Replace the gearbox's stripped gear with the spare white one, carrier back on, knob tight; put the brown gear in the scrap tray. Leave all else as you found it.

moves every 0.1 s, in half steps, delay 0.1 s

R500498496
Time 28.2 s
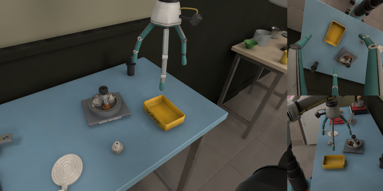C539 R514580383500600500413500450175t500404700i583548700m417548700e600521364

R492498497t500506500i495497500m505497500
R478498498t500512500i490494500m510494500
R450498500t500512500i490494500m510494500
R420498500t500511500i491495500m509495500
R392498502t500511500i490495500m510495500
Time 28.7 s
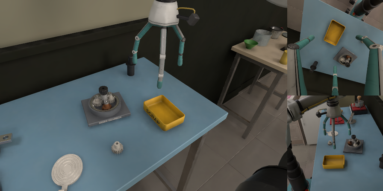C539 R510580383500600500413500450153t500417700i572541700m428541700e594520365

R370502501t500511500i491495500m509495500
R358506502t500511500i491495500m509495500
R354514503t500511500i491494500m509494500
R362526502t500511500i491494500m509494500
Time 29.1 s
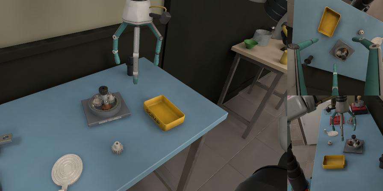C539 R486581384501600499413500451121t500434700i559534700m442534700e572519367

R374540503t500510500i490494500m510494500
R402548501i492496500m508496500e412522500
R434550501t500521498i473485497m527485497
R466540499t500501500i498499500m502499500
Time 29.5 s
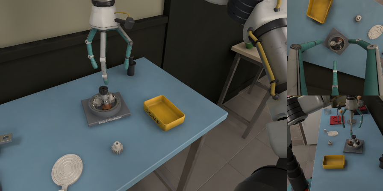C539 R468588385501600499413500451086t500449699i542524699m458524699e555522367

R486528497i506504500m494504500
Ri513507501m487507501
hold
hold
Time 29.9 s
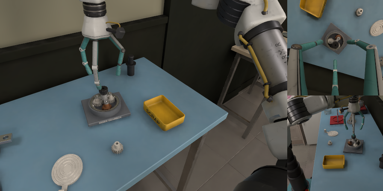C539 R467592385500600500413500451098t500445700i548528700m452528700e554523367

hold
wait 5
R498498494
R497496492
hold
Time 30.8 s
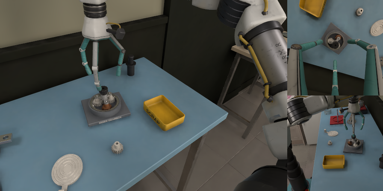C539 R467592385500600500413500451098t500445700i548528700m452528700e554523367

hold
R500498496
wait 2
R500502498500516500500t500505500i495498500m505498500
R500508496500532500500t500511500i490495500m510495500
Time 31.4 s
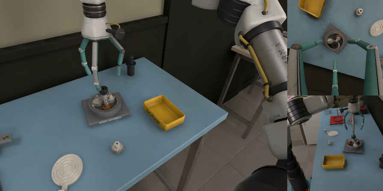C539 R467592385500600500412500452096t500446700i547527700m453527700e554523367

R500518496500544500500t500512500i490494500m510494500
R500528496502550500500t500512500i490494500m510494500
R498536496502550500500t500512500i490494500m510494500
R500542496500552500500t500512500i489494500m511494500
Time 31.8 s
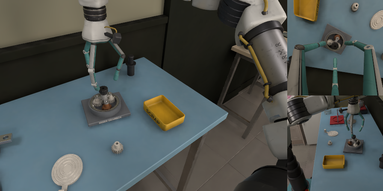C539 R467596385500600500403500476064t500463700i534519700m466519700e554523367

R500542496500550500500t500504499i495497499m505497499
R500538498500548500500t500518495i477487493m523487493
R500530498500534500500t500503500i497498500m503498500
R500522496t500511498i487493497m513493497
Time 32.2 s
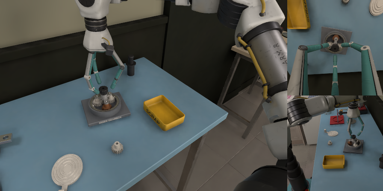C539 R467602385500600500400500500029t500478697i517510696m483510696e554524368

Rt500493502i508505503m492505503
Rm493504502
Rt500493502i509505503m491504503
Ri503502501m498501501
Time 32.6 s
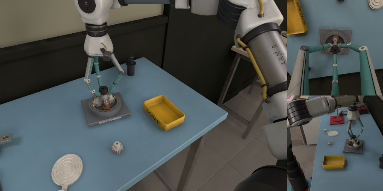C539 R467604385500600500400500505043t500472699i524514699m476514699e554525368

Ri499500500
Ri499499500
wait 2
Rt500505500i495497500m505497500
R498496498
Rt500505500i495497500m505497500
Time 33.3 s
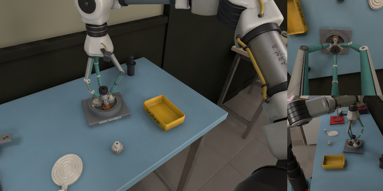C539 R467604385500600500400500505036t500475700i521512700m478513700e554525368

R500496496500498500500t500505500i495498500m505497500
R500498496500486500500t500502499i498499499m503498499
R500500496500468500500t500507498i491495497m509495497
R500500498500446500500t500513496i483490493m518490493
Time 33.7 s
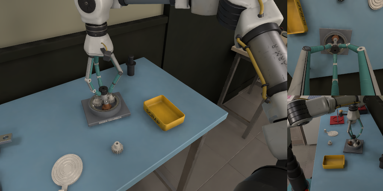C539 R467604385500600500400500501029t500479699i518510699m482511700e554525369

R500500496500428500500t500517495i478487491m523487491
R500498498500412500500
R500498498502402500500t500516495i480484492m526490491
R498498498502398500500t500518494i481480491m530492489e501516508
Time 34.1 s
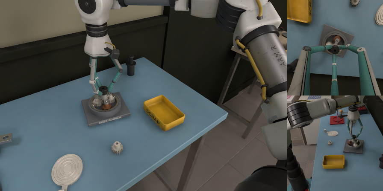C539 R467605384500600499407500462025t500482698i511513698m480505699e555528370

R498498500502404500500t500517494i486478492m531497490
R496498500500432500500t500516495i490478493m530500491
R496498500500462500500t500514495i490478493m529500491
Rt500512496i486485493m521494493
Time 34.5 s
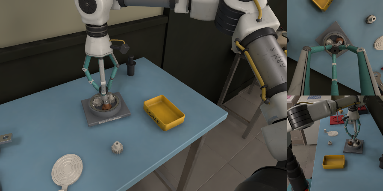C539 R466604385500600500435500424024t500482698i518508699m485511699e555530371

Rt500514496i477487491m518489493
Rt500517494i471487489m520485491
Rt500518494
R502498494500488500500t500517495i474488491m520487492
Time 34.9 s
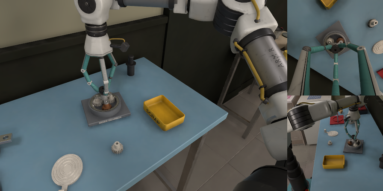C539 R466604385500600500438500421024t500482698i518508699m486511699e555530371

R502498494500468500500t500515495i476489491m519488492
R502498494500434500500i477489492m518488493
R500498496500400500500t500514496i479489492m519489493
R500498496500376500500t500511497i484489494m517493494
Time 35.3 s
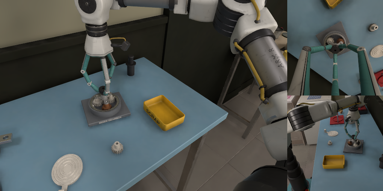C539 R467604385500600500464500407024t500481698i516510699m483509699e555531372

R500498496500362500500t500509498i486490495m516495495
R500498496502358500500t500508498i488490496m514496496e501522510
R500498496502354500500i487491495
R500498496502354500500
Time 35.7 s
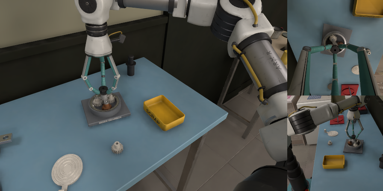C539 R467604385500600500531500405025t500481699i516509699m483509699e555535373

R500498496500354500500
R500498498500354500500e499520508
R500498498500354500500
R498496496500354500500t500511497i485490495m515495495
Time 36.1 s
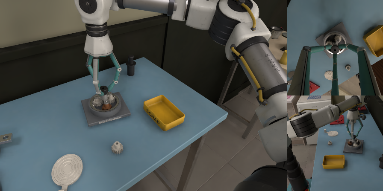C539 R467604385500600500591500458025t500481699i516509699m483509699e555538375

R498496496500356500500t500509498i487491496m513496496
R498496496500356500500
R498496496500354500500e500514504
R500498496500354500500
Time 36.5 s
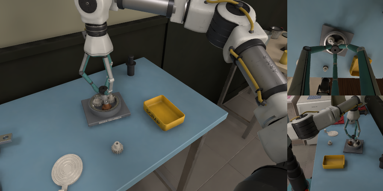C539 R466604385500600500593500536025t500481699i517510699m484510699e555541376

R500496498500354500500t500507498i488492495m512495496
R500498498500354500500m511496497
R498496498500354500500t500506498i489492496
R498496496500354500500
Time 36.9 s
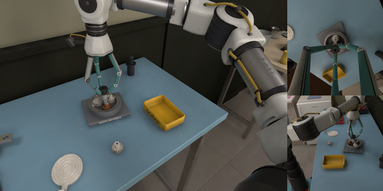C539 R467604385500600500537500593025t500481699i516510699m483510699e554543376

R500496496500354500500t500507498i489492496m512496496
R498496496500354500500t500508498i488492496m513496496e502514504
R500496496500356500500t500509497
R498496496500368500500i487492495
